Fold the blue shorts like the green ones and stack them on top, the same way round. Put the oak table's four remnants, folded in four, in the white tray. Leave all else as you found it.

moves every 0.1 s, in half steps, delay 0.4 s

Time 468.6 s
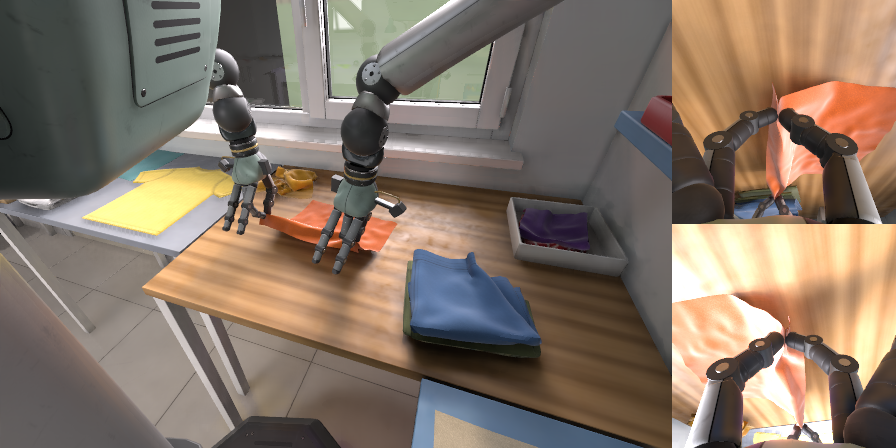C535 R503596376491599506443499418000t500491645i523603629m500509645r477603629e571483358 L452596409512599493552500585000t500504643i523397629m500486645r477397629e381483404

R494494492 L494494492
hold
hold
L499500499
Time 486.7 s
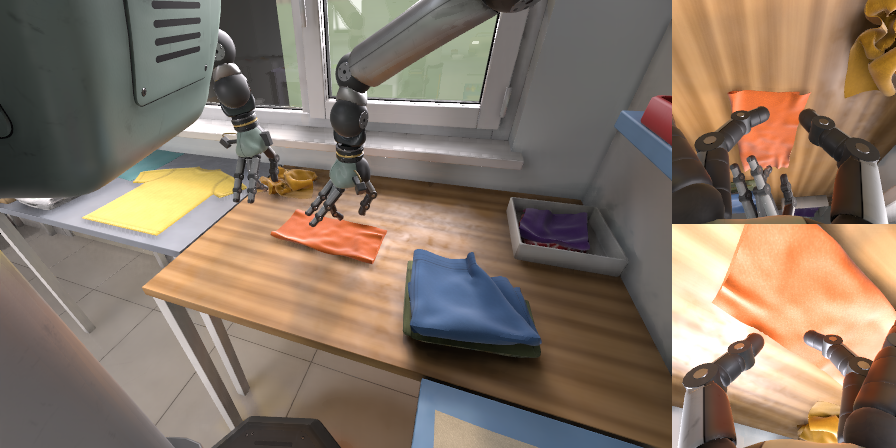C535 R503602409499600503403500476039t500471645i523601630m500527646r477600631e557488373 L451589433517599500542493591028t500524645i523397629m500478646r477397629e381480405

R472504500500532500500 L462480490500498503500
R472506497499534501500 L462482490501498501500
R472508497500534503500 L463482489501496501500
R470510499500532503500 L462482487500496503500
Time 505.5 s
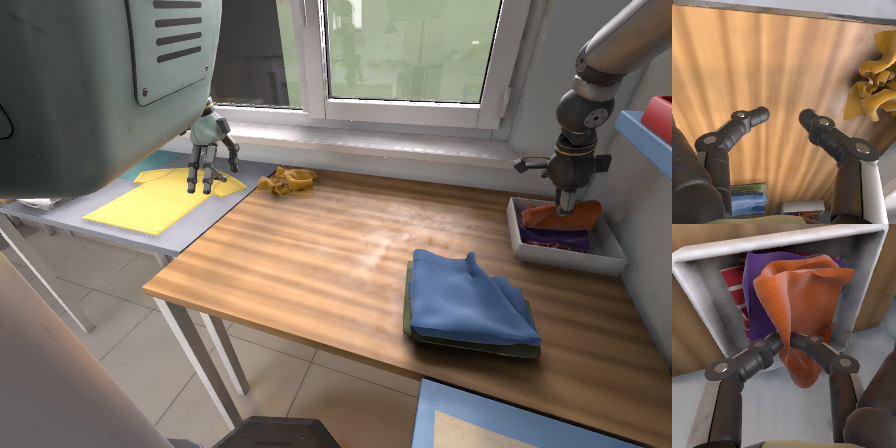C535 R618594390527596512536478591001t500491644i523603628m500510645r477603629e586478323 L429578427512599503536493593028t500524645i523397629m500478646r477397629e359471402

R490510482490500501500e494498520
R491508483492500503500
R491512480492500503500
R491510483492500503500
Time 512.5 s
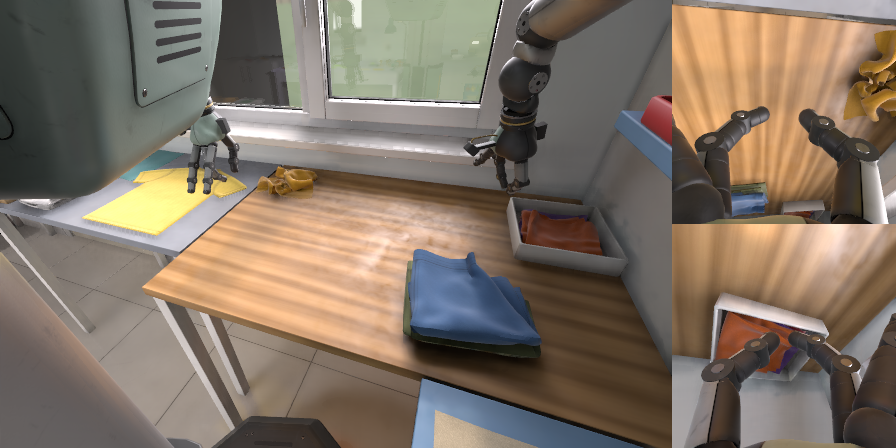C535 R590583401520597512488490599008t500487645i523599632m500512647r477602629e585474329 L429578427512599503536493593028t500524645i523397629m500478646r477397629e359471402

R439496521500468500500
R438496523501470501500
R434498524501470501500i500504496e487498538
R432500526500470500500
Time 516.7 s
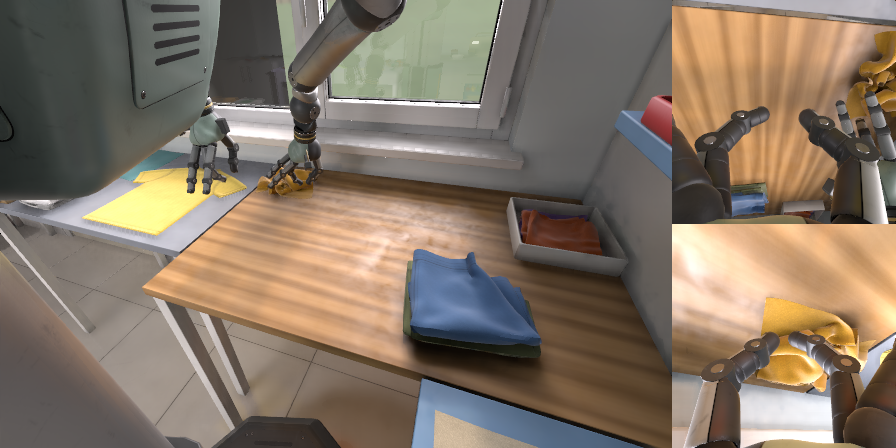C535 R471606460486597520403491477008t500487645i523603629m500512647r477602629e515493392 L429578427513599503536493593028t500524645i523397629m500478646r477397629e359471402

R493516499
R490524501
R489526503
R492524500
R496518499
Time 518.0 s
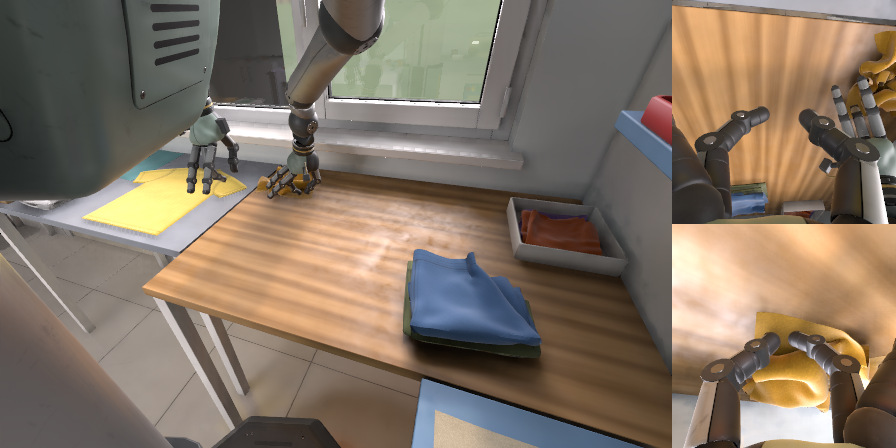C535 R469615461486597520403491477007t500487644i523603629m500512647r477602629e506500391 L429578427513599503536493593028t500524645i523397629m500478646r477397629e359471402

R527506462e544490498
R534504455t500496502
R538504450
R535504450t500495502
R535504450t500494503
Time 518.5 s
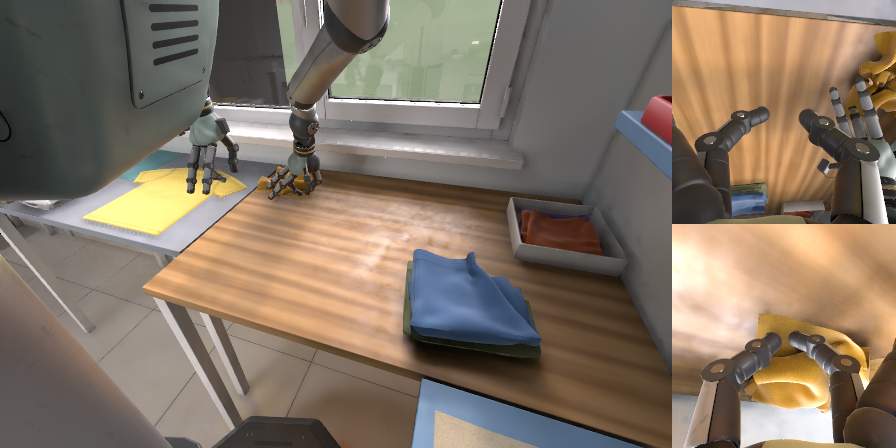C535 R470615460486597520403491476006t500489644i523603629m500512647r477602629e509500391 L429578427513599503536493593028t500524645i523397629m500478646r477397629e359471402

R534506449
R534506449t500494503
R534506449t500493503
R537508449
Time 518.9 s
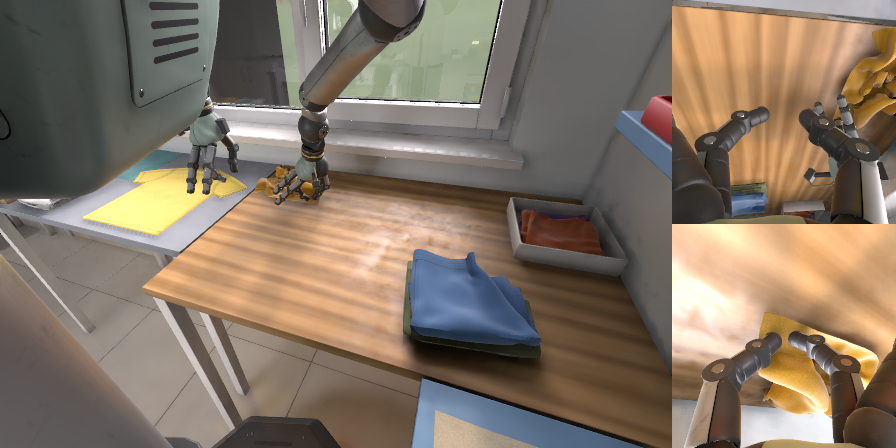C535 R477615451486597521403491476006t500489644i523603629m500512647r477602629e522496389 L429578427513599503536493593028t500524645i523397629m500478646r477397629e359471402

R535508448
R535508448t500493502
R534508446
R534508446t500493502e531496483
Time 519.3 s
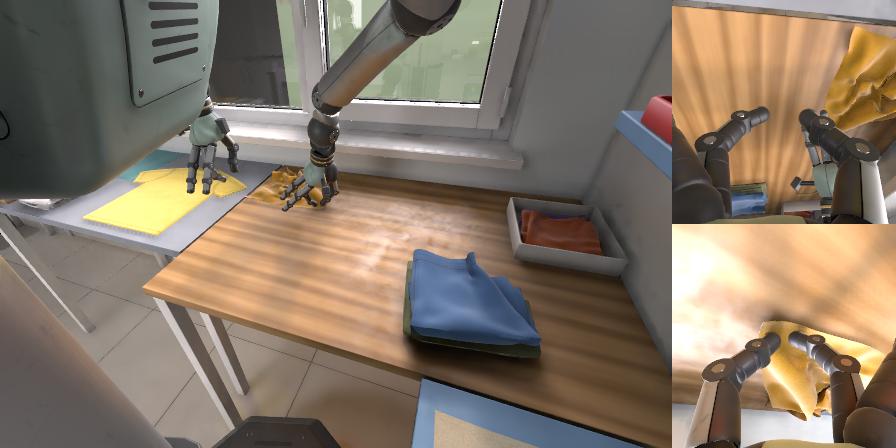C535 R483614442486597521403491477006t500488645i523603629m500512647r477602629e534495386 L429578427513599503536493593028t500524645i523397629m500478646r477397629e359471402

R532508448t500493502
R531508446
R531508446
R531508446
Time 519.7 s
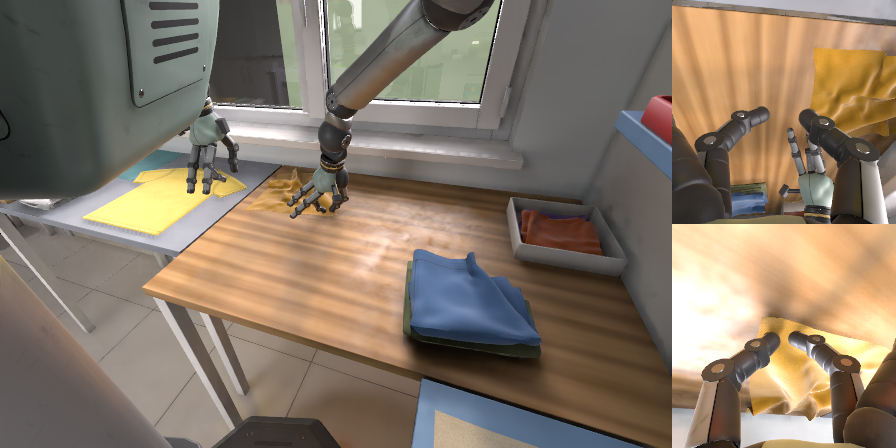C535 R489614432486597521403491477007t500487645i523603629m500512647r477602629e544493381 L429578427513599503536493593028t500524645i523397629m500478646r477397629e359471402

R531510443
R530510442
R530510442
R528510443
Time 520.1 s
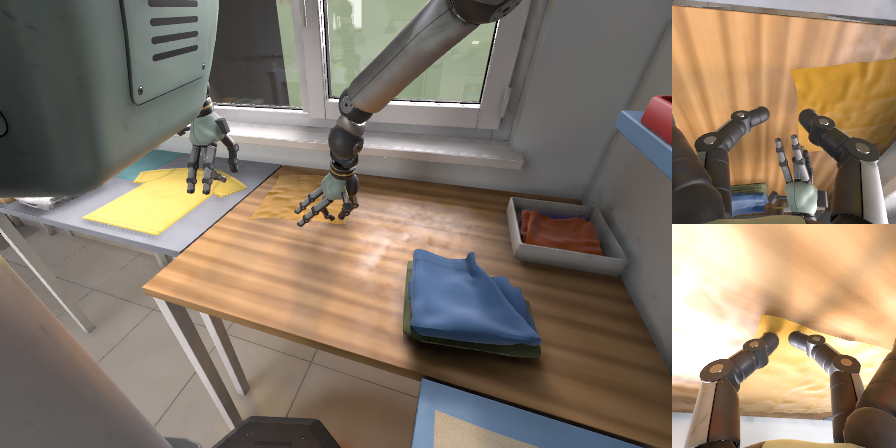C535 R495614423486597521403491477009t500486645i523603629m500512647r477602629e551491376 L429578427513599503536493593028t500524645i523397629m500478646r477397629e359471402

R530510442t500495503e532512462
R530510442e532514459
R527510445
R524510450
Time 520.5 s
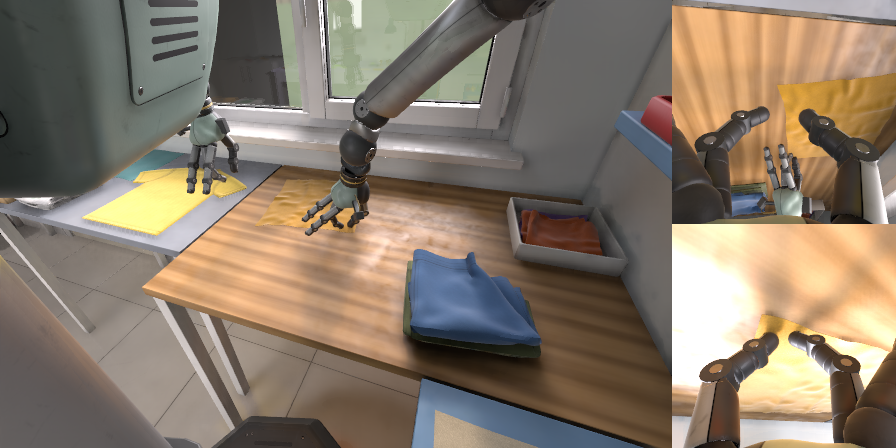C535 R501614413486597521403492477008t500486645i523603629m500512647r477602629e559491370 L429578427513599503536493593028t500524645i523397629m500478646r477397629e359471402

R518510462
R511510475t500493503
hold
hold
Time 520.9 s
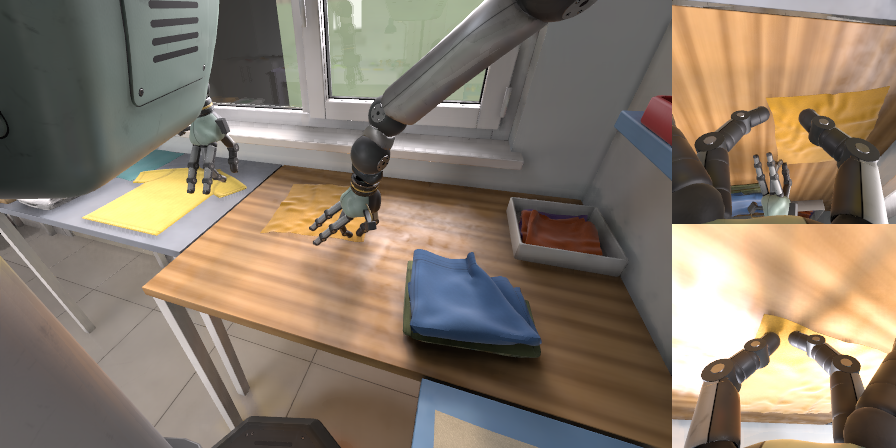C535 R506614403487597521403492477007t500487645i523603629m500512647r477602629e566491362 L429578427513599503536493593028t500524645i523397629m500478646r477397629e359471402

R504500490496496499500t500491502m500501500 L508506494499498501500t500501500m500498500
R504490493496492499500t500487502m500505500 L518514490
R503478500499490499500t500483501m500508500 L525520486499496501500
R500468503500484497500t500489499m500510500 L528524483497494500500
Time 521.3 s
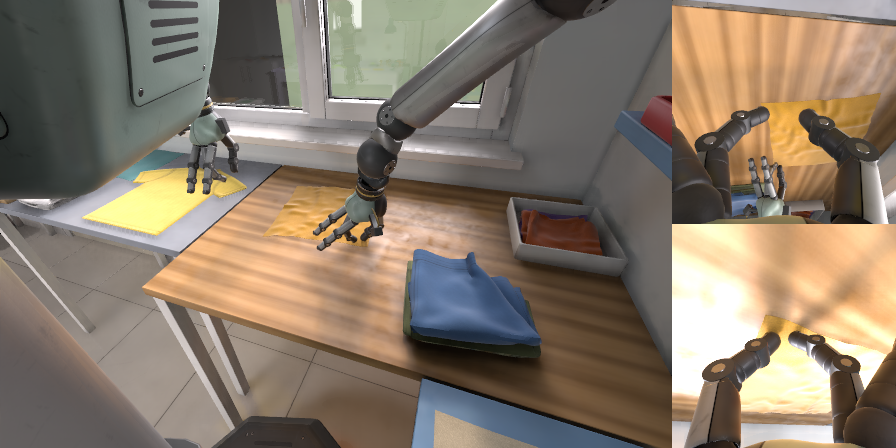C535 R508614399486597521403492477007t500487645i523603629m500512647r477602629e568491359 L429578427513599503536493593028t500524645i523397629m500478646r477397629e359471402

R500472503499478496500t500497498 L528528483497494500500
R499480504497472494500t500502498 L525528486
R500486503499468493500m500502500 L524526487500496500500
R503488503500470494500 L521524490499496501500
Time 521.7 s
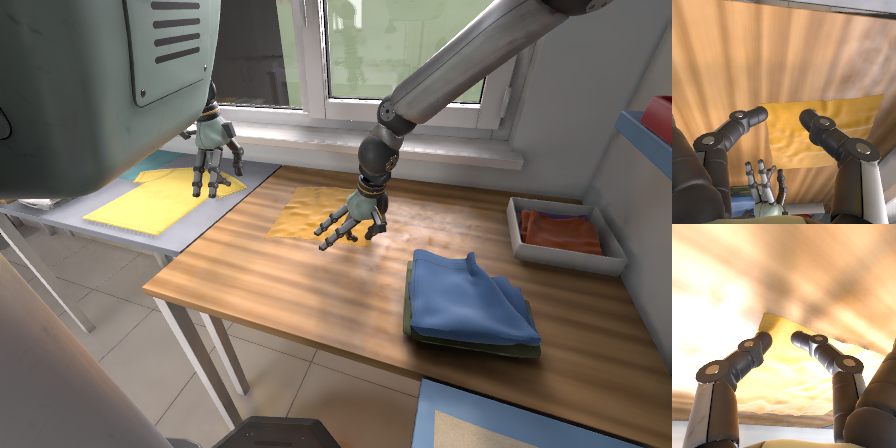C535 R509612399486597519404492472021t500477647i523603629m500516646r477602629e569489359 L432581426512599502535494594031t500525645i523397629m500476646r477397629e363473403

R500488503499470496500t500501500 L520524489497496500500
R500490503499468496500e494496508 L517524489499496499500
R501492501499468493500e493504507 L517524489500496500500
R501494501499470493500e492498511 L517524489499496501500
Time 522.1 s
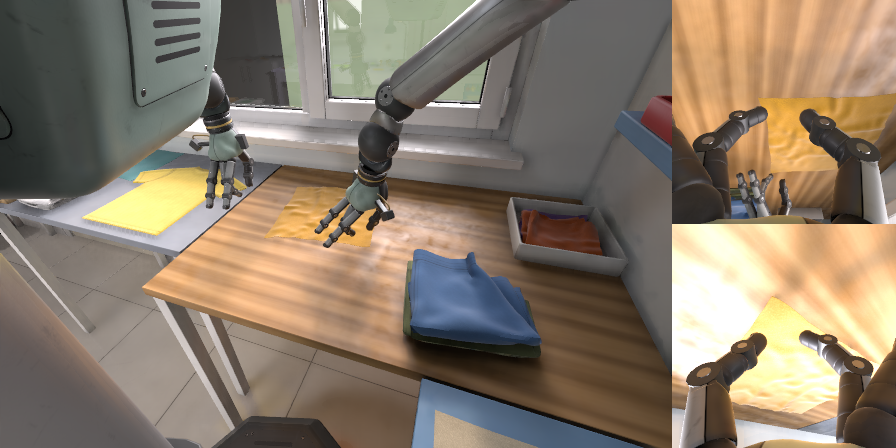C535 R509607399487598515412495453031t500474645i523603629m500523647r477602629e569486360 L438587423511599501531495595031t500525645i523397629m500476646r477397629e369478404

R500496503499470496500 L516522490
R500498503499468496500 L514524491497498500500
R500498503499470496500 L513522493499496499500
R499498504499470496500 L514520491
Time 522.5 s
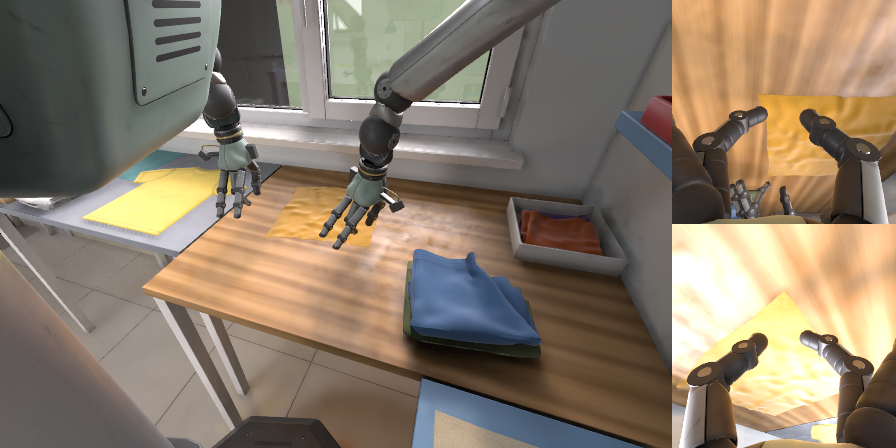C535 R510605400487598511425498434031t500475645i523603629m500523647r477602629e568485361 L443593421511599500528497596031t500525645i523397629m500476646r477397629e374482404

R500498503500470497500 L513520490500498500500
R500500503500468497500 L513520490
R500500503499468496500e492508509 L513520490500498500500
R500500503500470494500 L510520493
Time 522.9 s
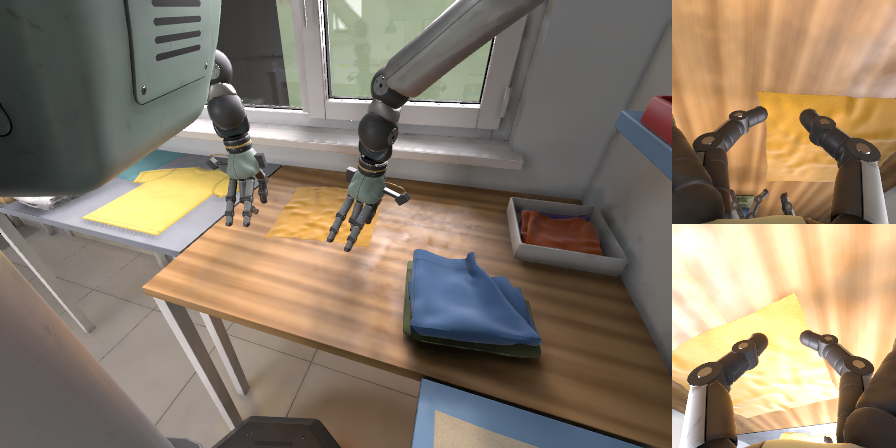C535 R510605401488599508443499418031t500475645i523603629m500523647r477602629e566483364 L447598419511599498526499597031t500525645i523397629m500476646r477397629e378486404

R499500501500476497500 L508516494500498500500
R499500501500484497500 L504510496
R500500500500492497500
hold
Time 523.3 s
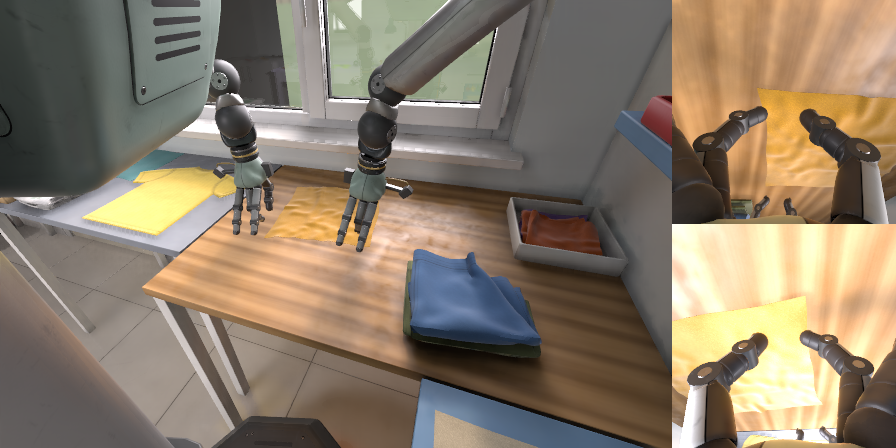C535 R511605402489599504464500407031t500475645i523603629m500523647r477602629e565483366 L450603418510599498525499597031t500525645i523397629m500476646r477397629e382490403

hold
hold
hold
R496498499
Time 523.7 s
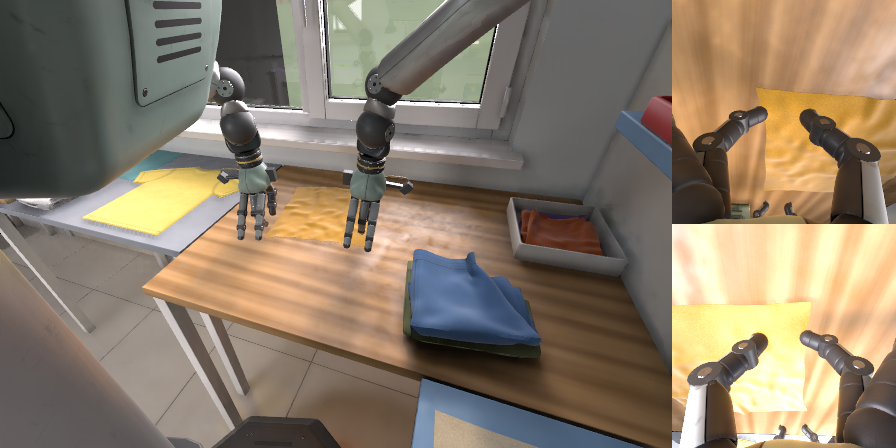C535 R511606403490599503477500403031t500475645i523603629m500523647r477602629e563483368 L451606417510599498524499597031t500525645i523397629m500476646r477397629e384492402

hold
R496498499
hold
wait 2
R501506496 L501506496500498500500
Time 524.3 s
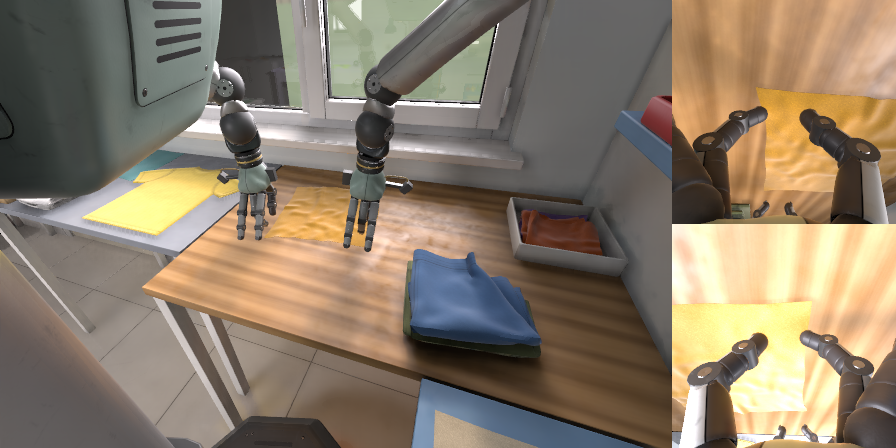C535 R511606403490599503477500403031t500475645i523603629m500523647r477602629e563483368 L451606417510599498524499597031t500525645i523397629m500476646r477397629e384492402

R503514494500502500500 L506514494500496500500
R504522493500504500500 L508520491500494500500
R503524492500504500500 L508522491500494500500
R503522494500504500500 L504522493500496500500
R501518496 L500518497500496500500
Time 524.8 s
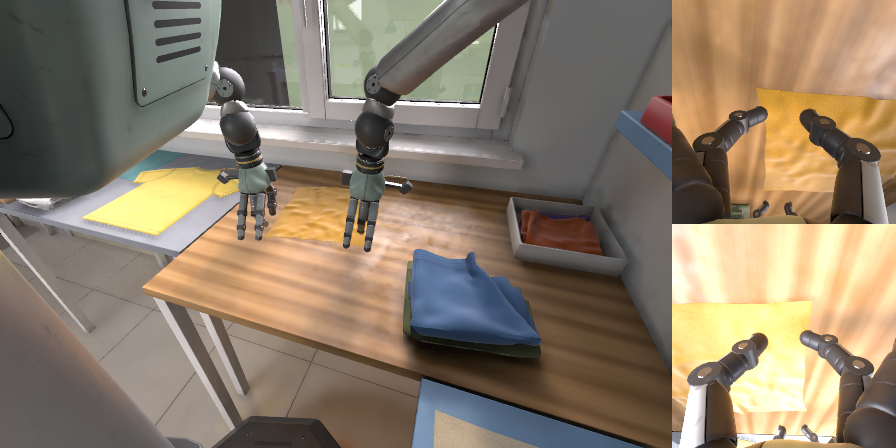C535 R511606403490599503477500403031t500475645i523603629m500523647r477602629e563484368 L451606417510599498523499597031t500525645i523397629m500476646r477397629e384493402

R499514499 L500514497
R499512499 L499512499
R499508499 L499508499
R499504499 L497504497
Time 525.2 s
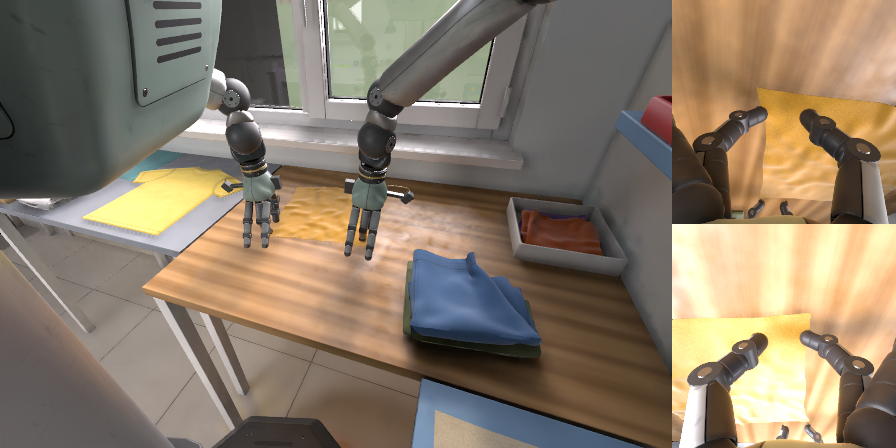C535 R512612402490599503474500404031t500475645i523603629m500523647r477602629e563487368 L453611416510599498519500598031t500525645i523397629m500476646r477397629e387496401

hold
hold
Lt500483499m500510500
Rm500501501 Lt500481498m500512499
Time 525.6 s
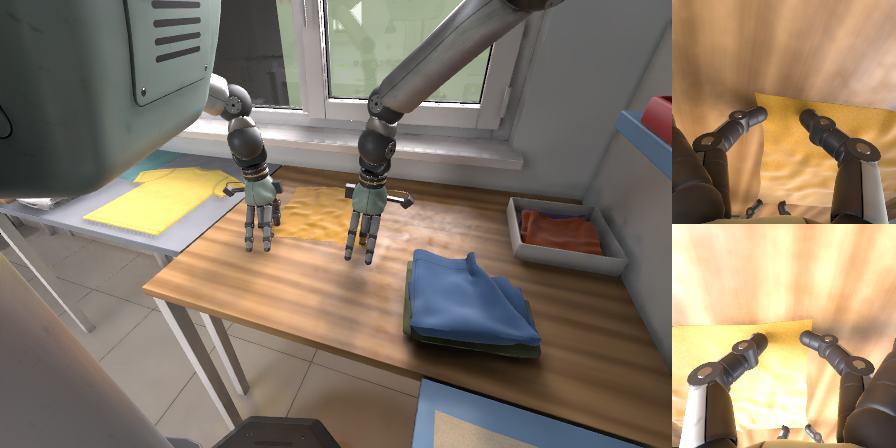C535 R512614402490599503474500404031t500475645i523603629m500523646r477602629e562488368 L454614416510599498518500598031t500525644i523397629m500476646r477397629e388498400

Lt500481497m500512498
Lt500488497m500513497
Lm500513496
Lm500511497
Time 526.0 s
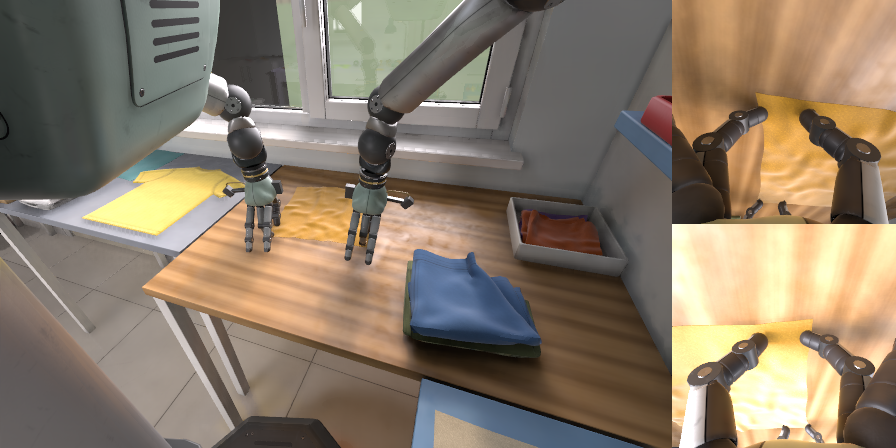C535 R512614402490599503474500404031t500475645i523603629m500523646r477602629e562489368 L454614416510599499518500598027t500523644i523397629m500478646r477397629e388498400

hold
hold
Lm500509497
Rm500501502
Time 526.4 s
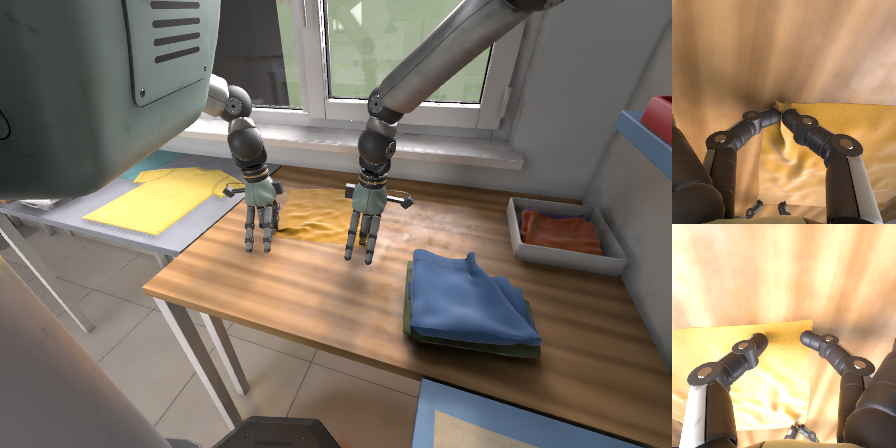C535 R512614402490599503474500404031t500475645i523603629m500523646r477602629e562488368 L454614415510599498518500598000t500507643i523397629m500490645r477397629e388498400

hold
Rt500499501
Rt500508500m500501500
Rt500520497m500495500
Rt500520497m500486498
Rt500516497m500487498
Rt500509498
R499502499
hold
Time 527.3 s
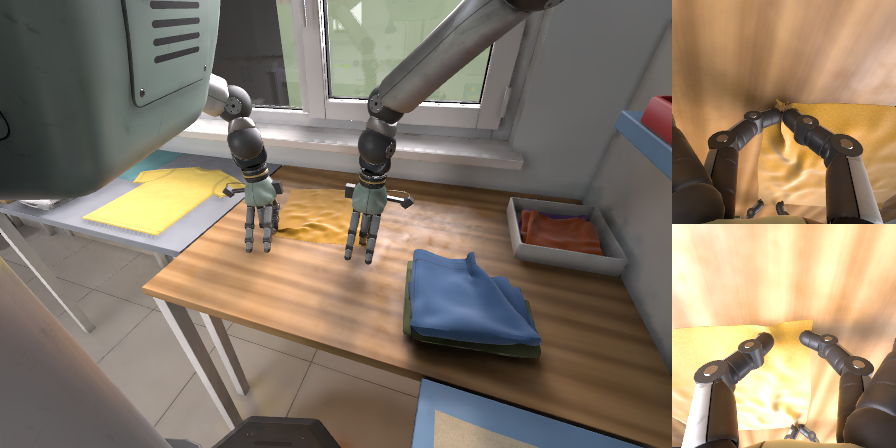C535 R512614402490599503474500404019t500485644i523603629m500522646r477602629e562488368 L454614415510599498518500598000t500508643i523397629m500490645r477397629e388498400

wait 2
Rt500504498
Rt500507497
hold
Rt500504498
Rt500502499
R499498496 L496500499
R499494496 L497496497
R497488494 L499488496
R497482494 L497482494t500495498e499486504
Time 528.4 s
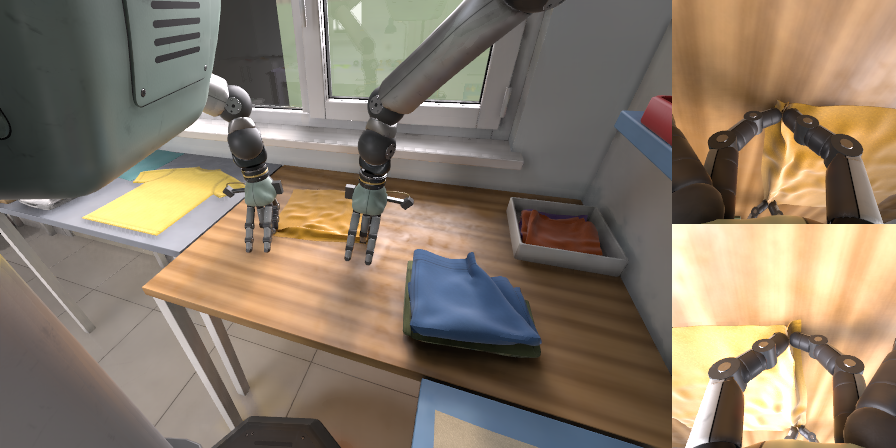C535 R512615402490599503474500404000t500495642i523603629m500513645r477602629e562489368 L454614415510599498518500598000t500508643i523397629m500490645r477397629e388498400

R496480493 L496480493e497484506
R496480493 L497482492
R497482494 L497482494
R496482496 L497482494
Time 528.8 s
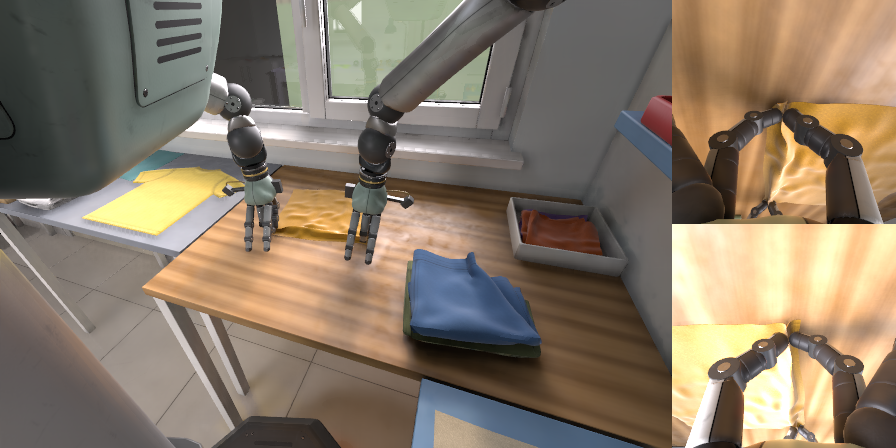C535 R512613401490599503474500404000t500495642i523603629m500513645r477602629e562488367 L454612415510599498518500598000t500508643i523397629m500491645r477397629e387498401

R497486494 L497486494
R499488496 L499490496
hold
L497496497
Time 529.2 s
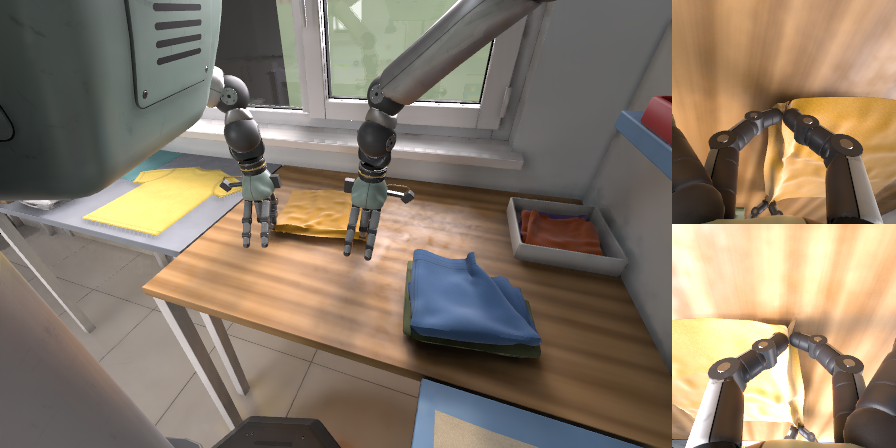C535 R512609400490599503474500404000t500495642i523603629m500513645r477602629e564486366 L453609414510599498518500598000t500508643i523397629m500491645r477397629e386495402

hold
R497498497
hold
hold
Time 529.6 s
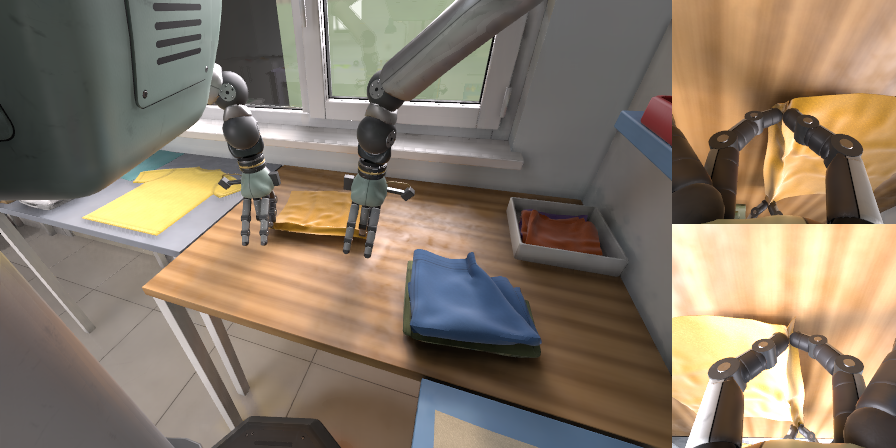C535 R511608400490599503473500404000t500495642i523603629m500513645r477602629e565485366 L453607414510599498518500598000t500508643i523397629m500491645r477397629e385494402

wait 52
R497492494 L497492494
R496486490 L496486490500502500500
R494478483 L496478484
R493472479500502500500 L494472480500502500500
R493472476 L493470479500502500500
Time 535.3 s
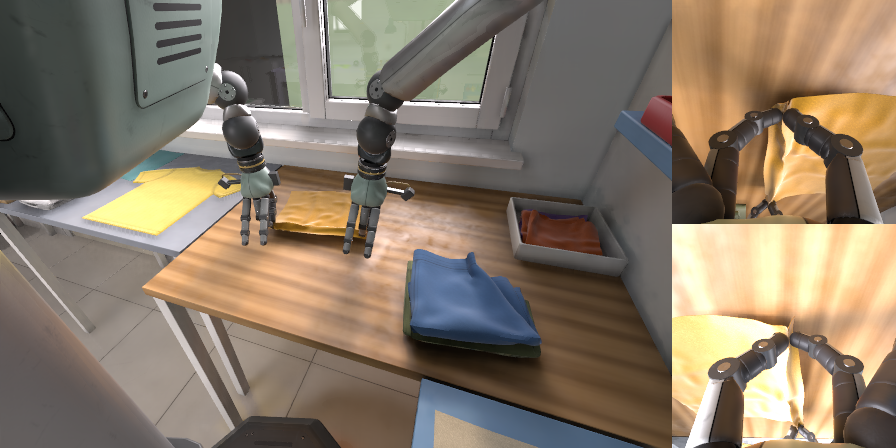C535 R511608399490599503474500404000t500495642i523603629m500513645r477602629e565485366 L453607413510599498518500598000t500508643i523397629m500491645r477397629e385493402

R493474476500502500500e508482494 L490474479500504500500
R493474476 L493474479
R491476475 L493476479499502499500
R491478475500502500500 L491478477499504499500
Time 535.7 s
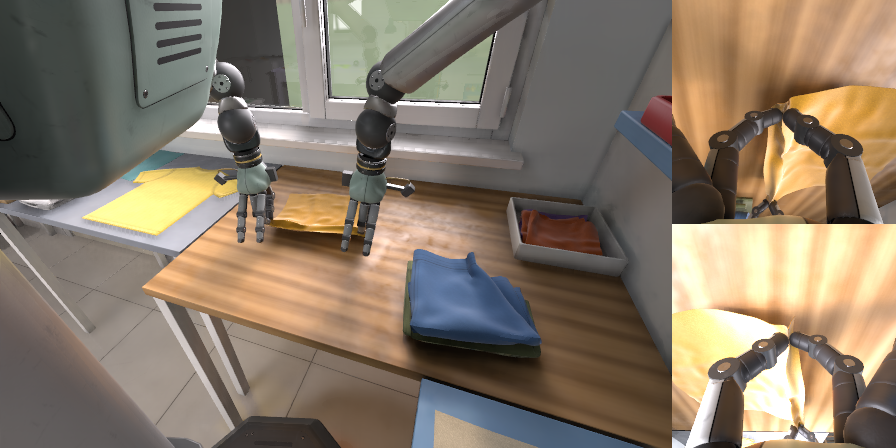C535 R510603396490599503473500404000t500495642i523603629m500513645r477602629e567483364 L452602410510599498520500598000t500508643i523397629m500491645r477397629e383491403

R490478473 L491478475
R491478472 L491476475500502500500
R491478472 L491478477500502500500
R490480470 L490480476501504499500
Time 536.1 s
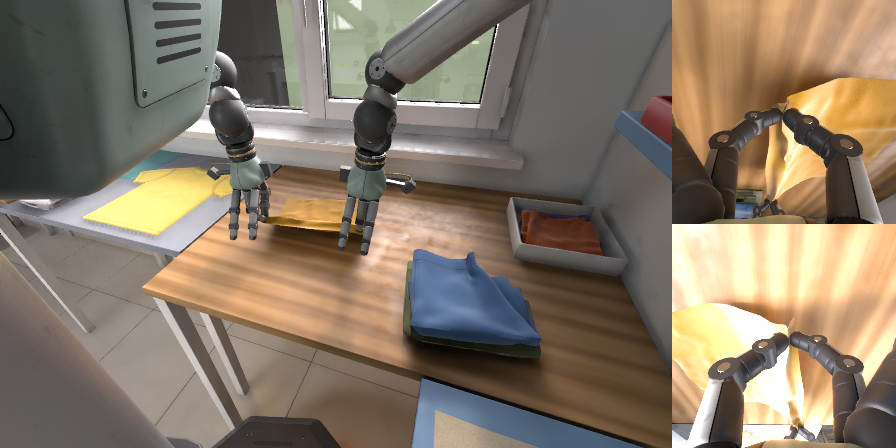C535 R509598391490599503472500404000t500495642i523603629m500513645r477602629e569480362 L451597406510599497522500598000t500508643i523397629m500491645r477397629e380488403

R489482472500502500500 L490482473500504497500
R489482472 L490482473499504499500
R490482470 L491484475
R491486475 L493486479
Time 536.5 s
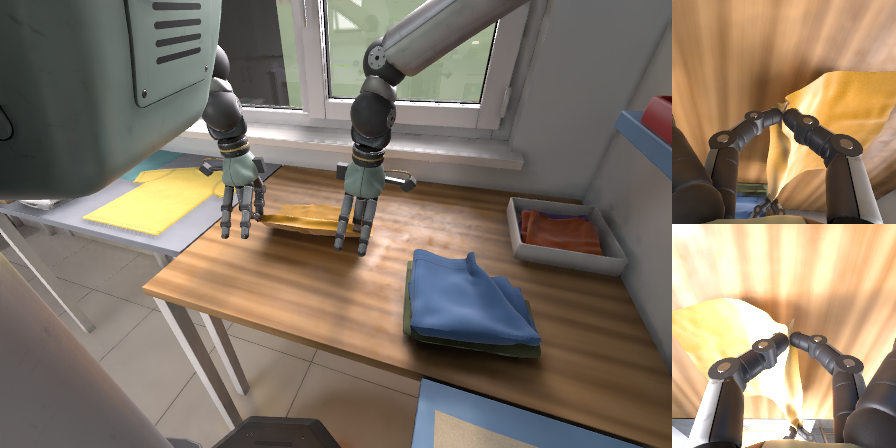C535 R507593385490599503471500404000t500495642i523603629m500513645r477602629e571478359 L450592401511599497524500597000t500508643i523397629m500491645r477397629e377486404

R493490482 L496490484500502500500
R494494489 L496494490
hold
hold
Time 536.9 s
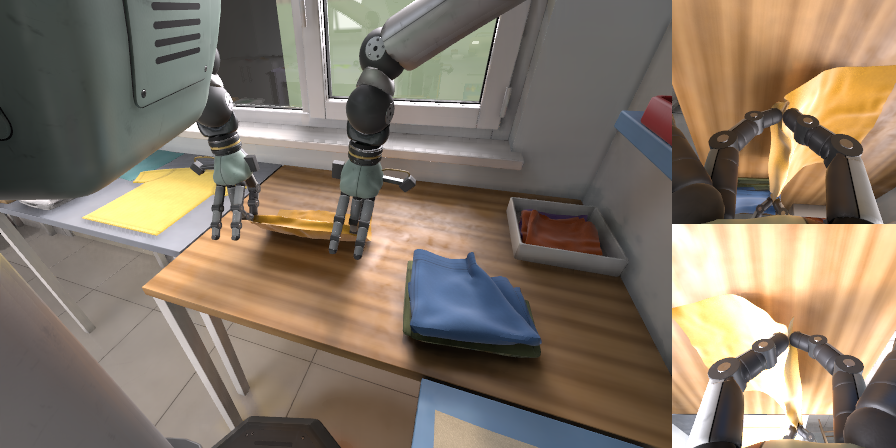C535 R506590379490599503470500404000t500495642i523603629m500513645r477602629e573478357 L448589396511599497526500596000t500508643i523397629m500491645r477397629e374484404

hold
hold
hold
hold
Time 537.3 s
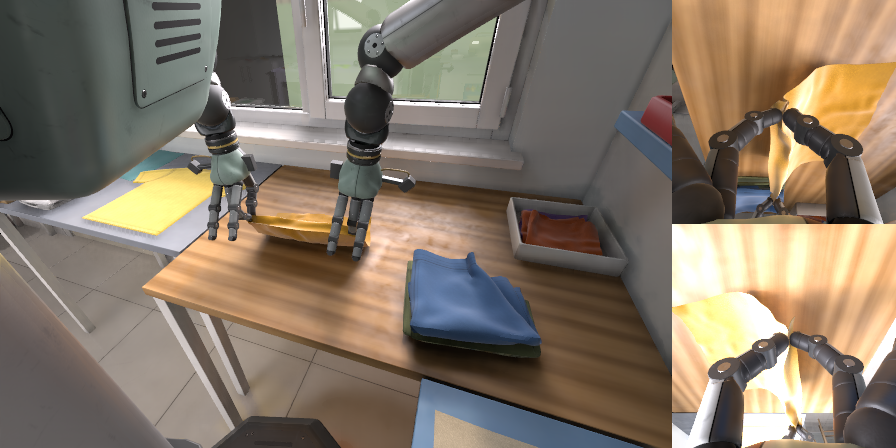C535 R505589378490599503470500404000t500495642i523603629m500513645r477602629e573477357 L447588394511599497527500596000t500508643i523397629m500491645r477397629e373484404

hold
hold
hold
hold
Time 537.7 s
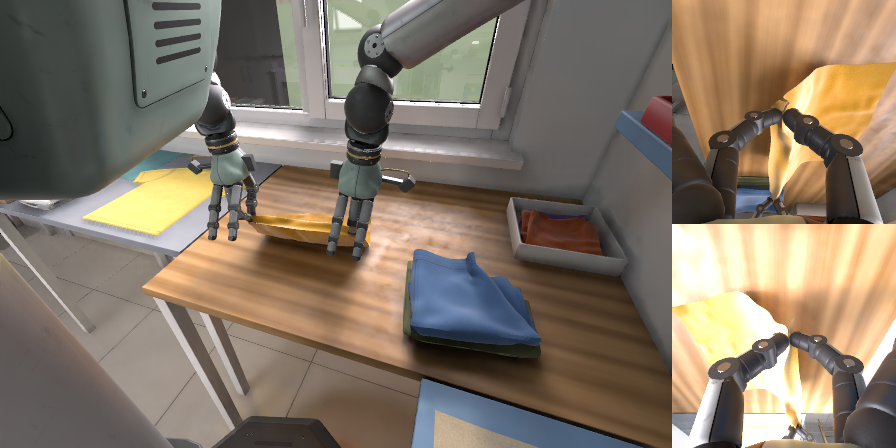C535 R505589378490599503470500404000t500495642i523603629m500513645r477602629e573477357 L447588394511599497527500596000t500508643i523397629m500491645r477397629e373484404

hold
hold
hold
hold
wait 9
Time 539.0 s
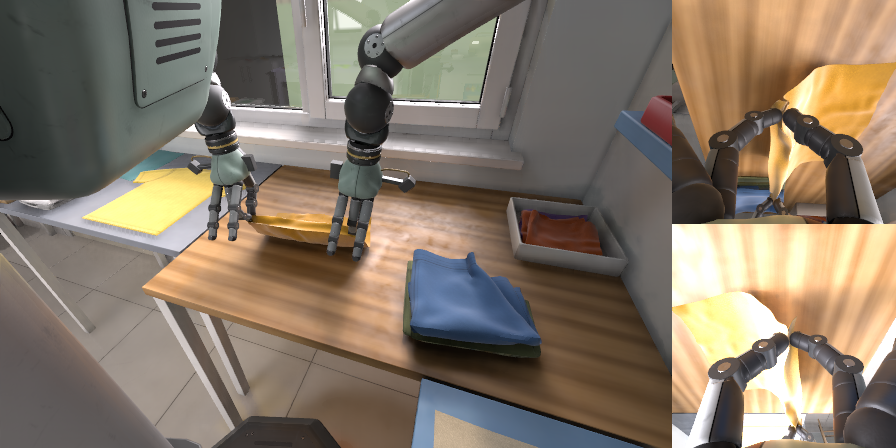C535 R505589378490599503470500404000t500496642i523603629m500513645r477602629e573477357 L447588394511599497527500596000t500508643i523397629m500491645r477397629e373484404

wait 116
R500498506 L500498503
R503498514 L501498510501498499500
R504498524500498500500 L503500517500498497500
R506498531500496500500 L503500520
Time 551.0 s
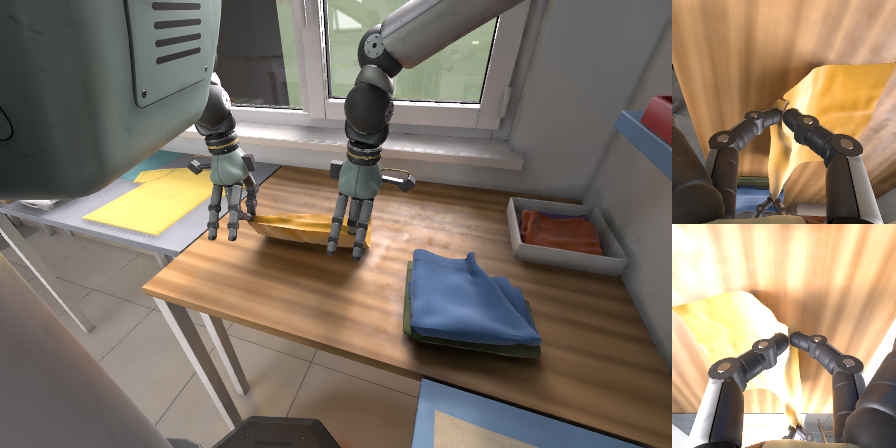C535 R505589378490599503470500404000t500496642i523603629m500513645r477602629e573477357 L447588394511599497527500596000t500508643i523397629m500491645r477397629e373484404

R507498533501494499500 L504500521500498500500e507494501
R506498531 L504500521e507494501
R504498530500496500500 L503500520500498497500e504494501
R504498530500496500500 L503500520500498497500e500502500
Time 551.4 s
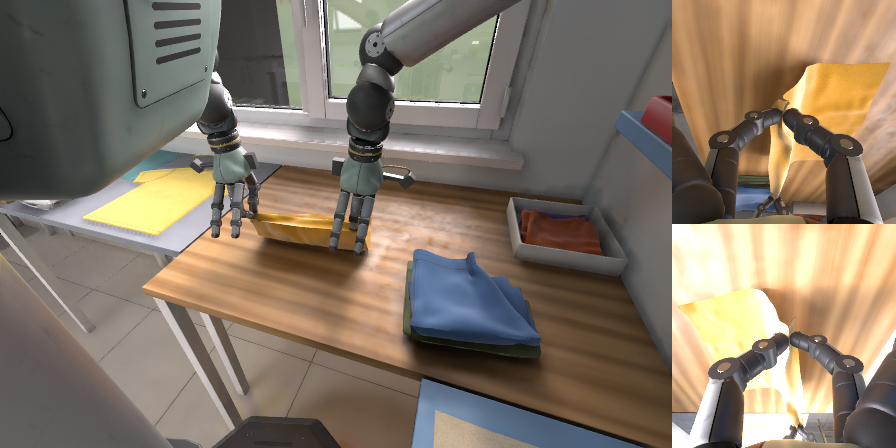C535 R506589382490599503471500404000t500496642i523603629m500513645r477602629e573477357 L448588397512599497526500597000t500508643i523397629m500491645r477397629e373484404

R504496530500496500500 L503500520e503502500
R504498530500496500500 L503502520500496500500
R504502527500496500500 L503506520501496499500
R504508527501496499500 L503510520500496497500
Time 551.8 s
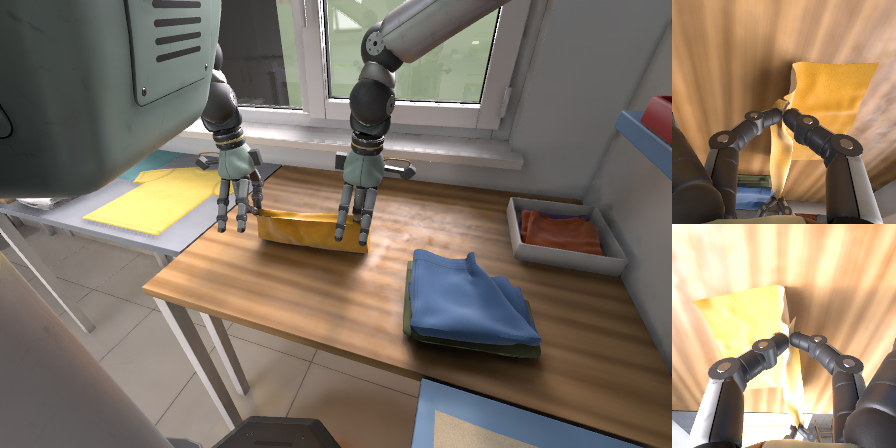C535 R508589389490599503475500403000t500496642i523603629m500513645r477602629e571476359 L449588402513599497525500597000t500508643i523397629m500491645r477397629e374482404

R504514527501496499500e482504521 L500516520
R503518525500496500500e483506520 L500518520501496499500
R503522525e484506518 L501522518501496499500
R503524523500496500500e482514518 L503522517499496499500
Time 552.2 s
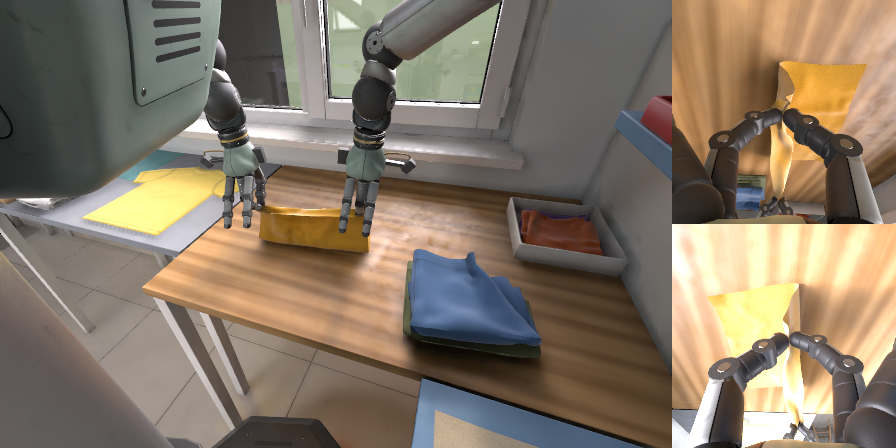C535 R509590396490599502478500403000t500496642i523603629m500513645r477602629e570476361 L451590407514599497523500597000t500508643i523397629m500491645r477397629e375483404

R503522523e484516516 L503522517
R503520523e484514516 L501520518501498499500
R503518523e484510516 L500520517
R501516521 L500518517
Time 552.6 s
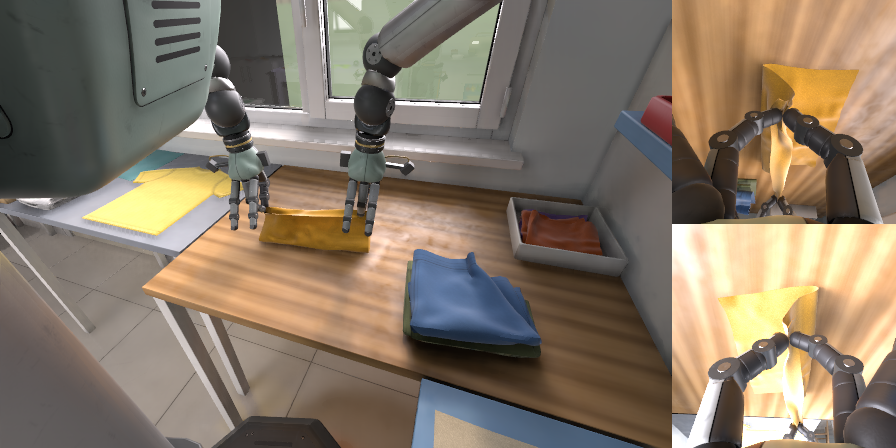C535 R510595401490599502480500402000t500496642i523603629m500513645r477602629e567477365 L451594411515599497520500598000t500508643i523397629m500491645r477397629e376486404

R501518518 L500520514
R501520518 L501518516
R503518520 L503518517
R503518520 L501518516
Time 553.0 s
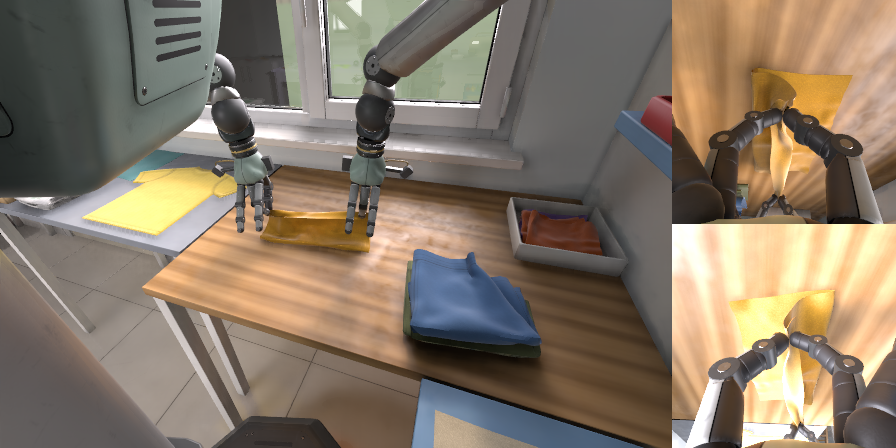C535 R511599407490599502481500402000t500496642i523603629m500513645r477602629e564479368 L452599416515599497519500598000t500508643i523397629m500491645r477397629e378489403

R503516517 L500516511
R501514513 L500514511
R500512514 L500512511
R501514513 L500510511
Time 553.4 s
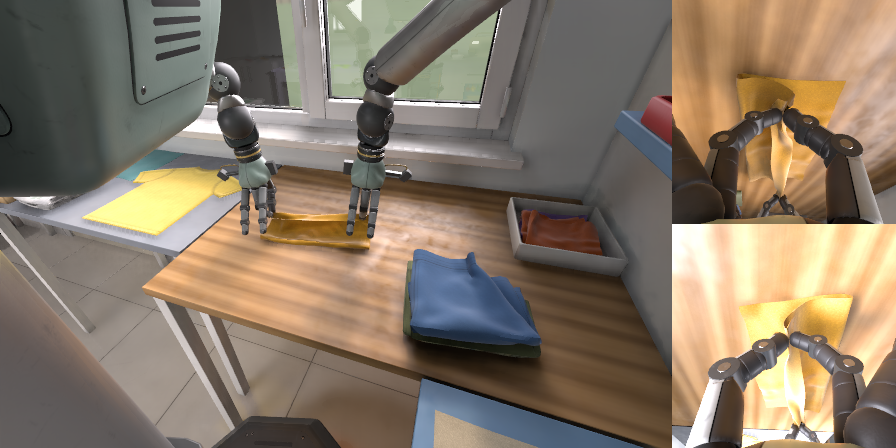C535 R512604411490599502481500402000t500496642i523603629m500513645r477602629e561482371 L453604420515599497519500598000t500508643i523397629m500491645r477397629e381491403

R501514513 L501512510
R500512511 L500512508
R500510508 L500512506
R501512507 L499510507
